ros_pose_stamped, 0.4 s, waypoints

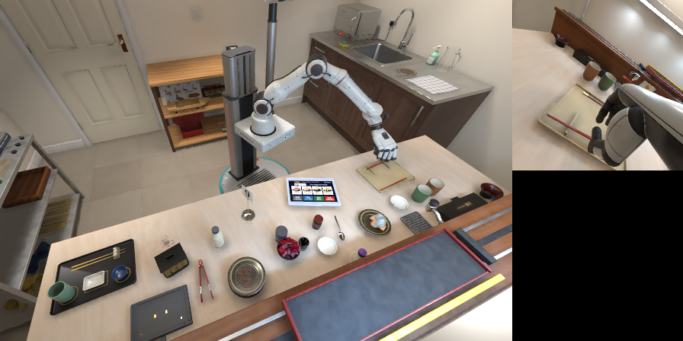R 701 371 64, 11 1 -99, 96 -27 11, 1, tips 24 50 155, 26 83 157, 9 62 105, -14 57 94, -30 56 85. Base. Camera 964 -835 985, -53 45 -72, 65 76 0
pose: {position: {x: 0.7012, y: 0.3712, z: 0.0637}, orientation: {x: 0.796, y: 0.603, z: 0.049, w: 0.029}}
gripper: {position: 0.0009}
thumb: {thumb_x: 0.0245, thumb_y: 0.0501, thumb_z: 0.1547}
index: {index_x: 0.0255, index_y: 0.0831, index_z: 0.1567}
middle: {middle_x: 0.0092, middle_y: 0.0617, middle_z: 0.1055}
ring: {ring_x: -0.0141, ring_y: 0.0568, ring_z: 0.0940}
little: {little_x: -0.0304, little_y: 0.0555, little_z: 0.0850}
base: {forward: 0.0000, left: 0.0000, turn_left: 0.000}

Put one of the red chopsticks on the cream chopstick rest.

pose: {position: {x: 0.6998, y: 0.3726, z: 0.0269}, orientation: {x: 0.786, y: 0.618, z: 0.002, w: 0.020}}
gripper: {position: 0.0011}
index: {index_x: 0.0257, index_y: 0.0836, index_z: 0.1568}
middle: {middle_x: 0.0092, middle_y: 0.0617, middle_z: 0.1056}
ring: {ring_x: -0.0141, ring_y: 0.0572, ring_z: 0.0943}
little: {little_x: -0.0300, little_y: 0.0557, little_z: 0.0850}
